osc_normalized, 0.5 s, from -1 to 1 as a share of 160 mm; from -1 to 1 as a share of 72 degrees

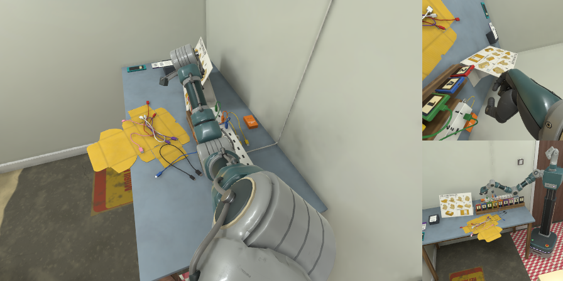R 442 -710 1068, -33 -37 -87, 74 -67 0, 8, tips 18 30 106, 18 63 108, 6 44 74, -10 40 66, -22 39 59. Base. Head -64 47. Camera 88 -79 1514, 29 -61 -73, -90 -43 0

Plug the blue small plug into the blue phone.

[0.043, 0.669, -0.243, 0.274, -0.183, 0.194, 0.82, 0.000, 0.000, 0.000, 0.000, 0.000, 0.000, 0.000, 0.000, 0.000, 0.000, 0.000, 0.000, 0.000, 0.000, 0.000, 0.000, 0.000, 0.000, 0.000, 0.000]
